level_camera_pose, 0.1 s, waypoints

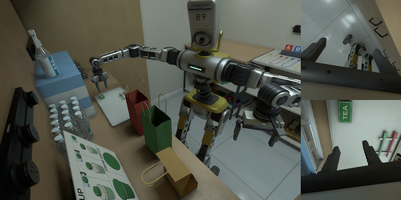R -408 562 993, 0 100 -1, 68 0 73, 53. L 353 502 397, 0 100 0, -95 0 32, 110. Base. Camera 1574, -5 57 82, 100 9 0
R398640498500600499568500573053 L588625349500600500405500532110 B500500500

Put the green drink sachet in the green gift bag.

R386648508500600499584501553053 L588625349499600501405499531110
